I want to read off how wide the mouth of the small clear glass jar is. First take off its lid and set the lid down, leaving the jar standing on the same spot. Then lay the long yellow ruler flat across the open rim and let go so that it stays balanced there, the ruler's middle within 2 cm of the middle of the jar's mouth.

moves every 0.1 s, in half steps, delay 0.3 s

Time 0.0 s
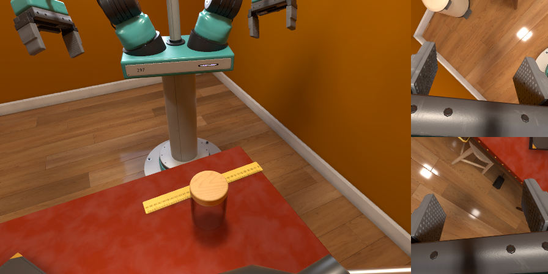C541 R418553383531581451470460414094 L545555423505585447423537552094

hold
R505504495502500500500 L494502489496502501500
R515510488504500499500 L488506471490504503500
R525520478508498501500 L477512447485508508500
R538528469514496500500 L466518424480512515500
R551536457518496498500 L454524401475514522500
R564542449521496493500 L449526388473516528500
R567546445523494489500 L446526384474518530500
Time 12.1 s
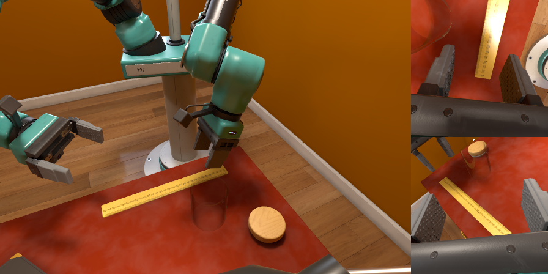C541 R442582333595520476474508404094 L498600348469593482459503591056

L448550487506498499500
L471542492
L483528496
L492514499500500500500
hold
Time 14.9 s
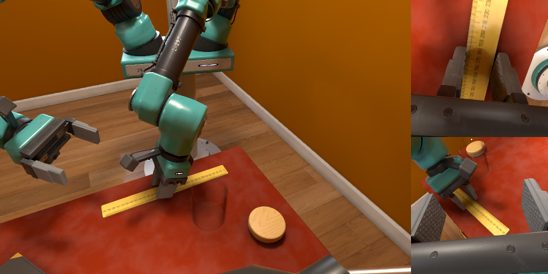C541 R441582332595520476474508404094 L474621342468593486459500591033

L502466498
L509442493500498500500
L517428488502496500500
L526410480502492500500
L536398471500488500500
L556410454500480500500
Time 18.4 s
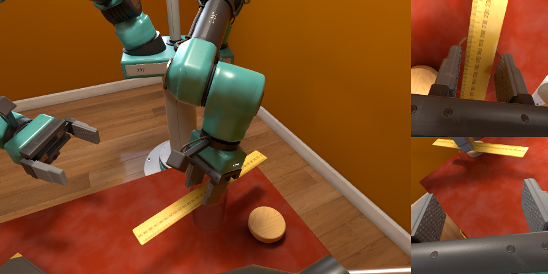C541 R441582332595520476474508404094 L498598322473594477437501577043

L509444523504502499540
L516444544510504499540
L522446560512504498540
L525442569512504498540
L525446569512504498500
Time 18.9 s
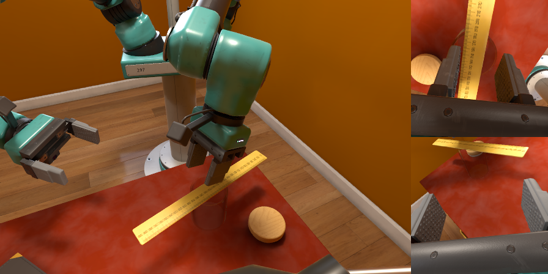C541 R441582332595520476474508404094 L500586326473594479437499578049

L525450563510504499500
L519460550
L512472533504502499500
L507486519
hold
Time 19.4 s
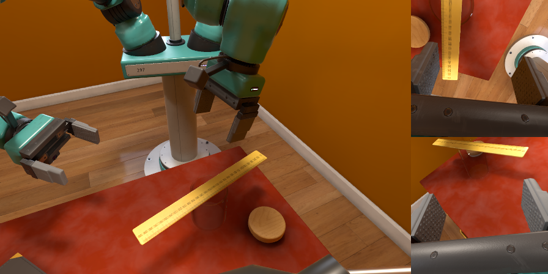C541 R441582332595520476474508404094 L506571343474596489440493580093

hold
hold
L500500500
hold
hold
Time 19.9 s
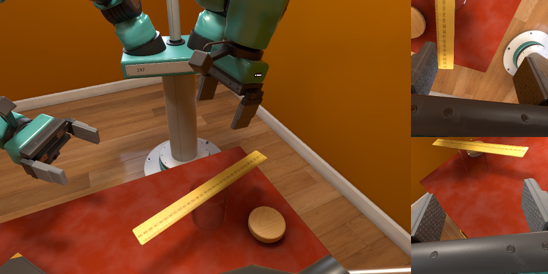C541 R441582332595520476473508404094 L507568347474596490441492580093

hold
hold
hold
hold
hold
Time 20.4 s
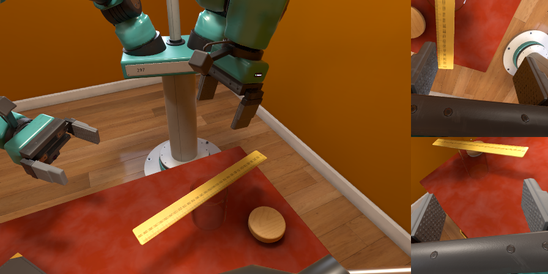C541 R441582332595520476474508404094 L507568347474596490441492580093

hold
hold
hold
hold
hold
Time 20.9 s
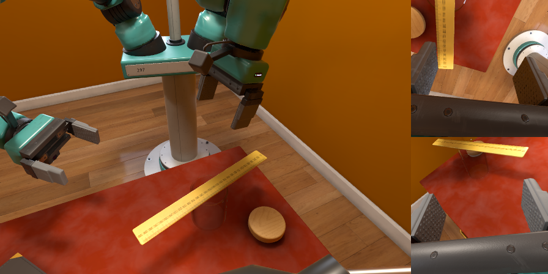C541 R441582332595520476474508404094 L507568347474596490441492580093

done
